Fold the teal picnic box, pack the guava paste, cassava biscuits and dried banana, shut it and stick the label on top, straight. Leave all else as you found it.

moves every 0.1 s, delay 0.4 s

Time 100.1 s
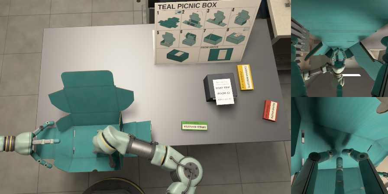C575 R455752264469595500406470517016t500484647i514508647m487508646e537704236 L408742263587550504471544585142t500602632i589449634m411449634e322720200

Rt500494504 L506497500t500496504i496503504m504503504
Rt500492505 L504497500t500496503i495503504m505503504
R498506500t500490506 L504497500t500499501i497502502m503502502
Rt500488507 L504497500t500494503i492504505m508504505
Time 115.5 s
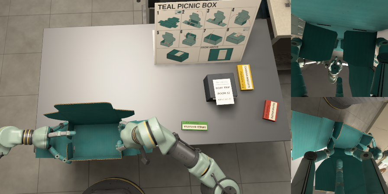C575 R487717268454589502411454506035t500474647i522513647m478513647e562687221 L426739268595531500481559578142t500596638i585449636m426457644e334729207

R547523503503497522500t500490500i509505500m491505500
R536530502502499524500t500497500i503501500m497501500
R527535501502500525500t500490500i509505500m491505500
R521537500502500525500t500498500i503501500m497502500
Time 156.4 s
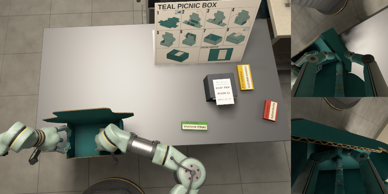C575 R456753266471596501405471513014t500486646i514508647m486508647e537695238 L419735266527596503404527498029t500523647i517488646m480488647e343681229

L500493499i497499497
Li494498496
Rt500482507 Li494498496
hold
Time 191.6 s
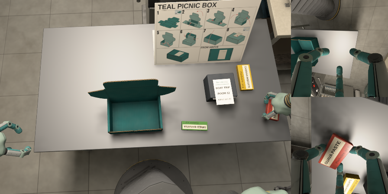C575 R638745302500600500402500522062t500453647i529519646m470519645e641673233 L399686260517598511418520446060t500538647i533481647m467481647e379631183

R438464493500484501500i493494498m507495498
R438464493500484501500e496487524
R438464493500484501500e494489528
R438464493499484500500
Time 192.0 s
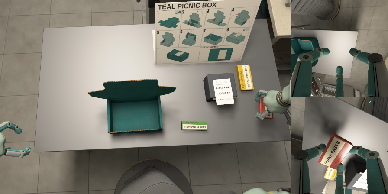C575 R619733301501600500400500506062t500453647i529518645m470518646e642668234 L398686260517598511418520446060t500538647i533481647m467481647e379631183

R438464493499484500500
R437464493500484500500
R437464493500484501500i495492498m504493498
R438464493500484501500
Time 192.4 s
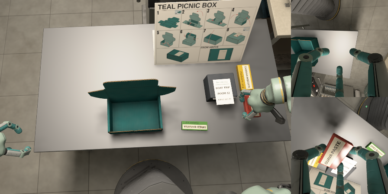C575 R597720299500600500401500486060t500453646i528519645m472519645e641664242 L399686260517598511418520446060t500538647i533481647m467481647e379631183

R438464493500484501500
R438464493500484500500
R438464493500484500500
R438464493500484500500
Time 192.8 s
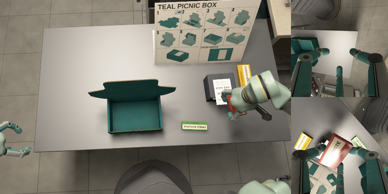C575 R579710298500600500404500471060t500453646i528519645m472519645e636658256 L399686260517598511418520446060t500538647i533481647m467481647e379631183

R438464492500484500500m503492499e455463549
R437464492500484501500e449460546
R438464493500484500500
R438464493500484500500
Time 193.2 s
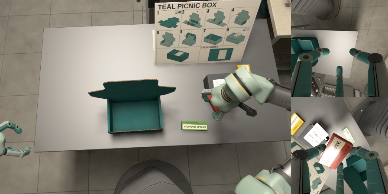C575 R559699296500600500411500454060t500453646i528519645m472519645e625648272 L399686260517598511418520446060t500538647i533481647m467481647e379631183

R438464493500484500500i496491498
R438464493500484501500
R438465493500484501500
R438465493500484501500
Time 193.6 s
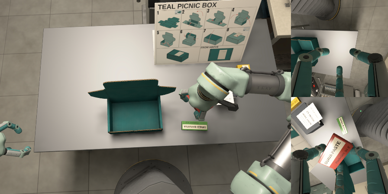C575 R539688294501600500421501439060t500453646i527519645m472518646e609636286 L399686260517598511418520446060t500538647i533481647m467481647e379631183

R438465493500484501500
R437467493500483500500
R437473492500482500500
R441489493500479500500e438483506
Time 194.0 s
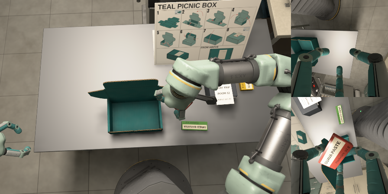C575 R517676293500600500434500425060t500453646i528519645m472518646e589625295 L398686260517598511418520446060t500538647i533481647m467481647e379631183

R448509494500478501500e447498507
R463534496500478501500e461513509
R478552497500480501500i497491498m503493498
R491564498500481501500
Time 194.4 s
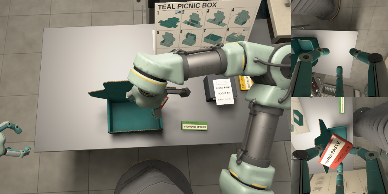C575 R499669291500600500449500414060t500453646i528518645m472518646e569617298 L398686260517598511418521446060t500538647i533481647m467481647e379631183

R498568498500483501500
R501570499500483501500
R501569499500484500500i494495498m505495498
R501570499500484500500
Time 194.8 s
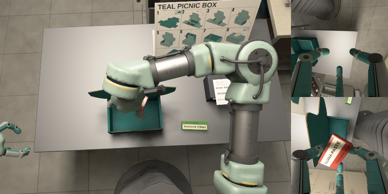C575 R489686290500600500473500404060t500453646i528518645m472518645e559622301 L398686259517598511418521446060t500538647i533481647m467481647e379631183

R501569498500484500500
R501570498500484501500
R501566499501485501500
R502547499501489501500i495492498
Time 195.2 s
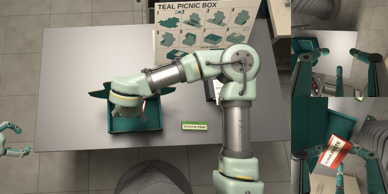C575 R489706290500600500488500401060t500453646i527519645m472519645e557636305 L398686259517598511418521446060t500538647i533481647m467481647e379631183

R502526499
hold
hold
hold
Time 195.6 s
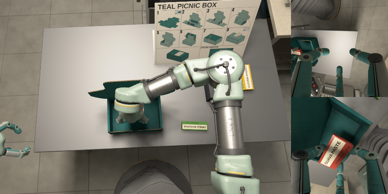C575 R489727290500600500505500400059t500454646i527519645m473519645e555649306 L398686260517598511418521446060t500538647i533481647m467481647e379631183

hold
hold
hold
hold
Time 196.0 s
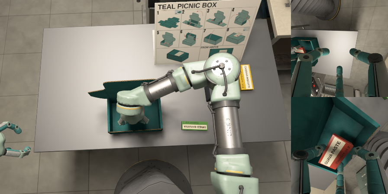C575 R489730290500600500507500400059t500453646i527519645m473519645e555650306 L398686259517598511418521446060t500538647i533481647m467481647e379631183

Ri496492498m504493498
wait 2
R503512499
R504527499
R504539499
R503542499500500500500e494525499
R502541499
R501539499
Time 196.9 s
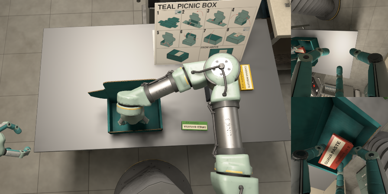C575 R489733290500600500507500400059t500453646i527519645m473519645e555652306 L398686259517598511418521446060t500538647i533481647m467481647e379631183

R501533499
R501526499t500509499i497494499m502495499
R501516499t500503500i499498500m501498500
Rt500499500i501500500m499500500
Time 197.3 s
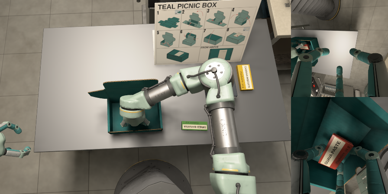C575 R490747290500600500507500400059t500453646i527519645m473519645e553660305 L398687259517598511418521446060t500538647i533481647m467481647e379632183

Rt500498500i502501500m498501500
R501500499t500497500i503501500m497501500
Rt500496500i504502500m496502500
Rt500492500i516507501m485507501
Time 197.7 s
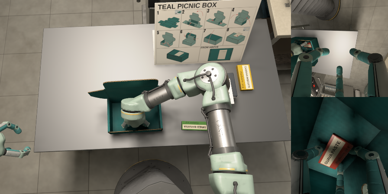C575 R490754290500600500507500400061t500452647i527519646m472519645e552665305 L398686259517598511418521446060t500538647i533481647m467481647e379631183

Rt500495500i514506501m486505501
Rt500499500i514505501
Rt500504500i511503500
Ri509502500
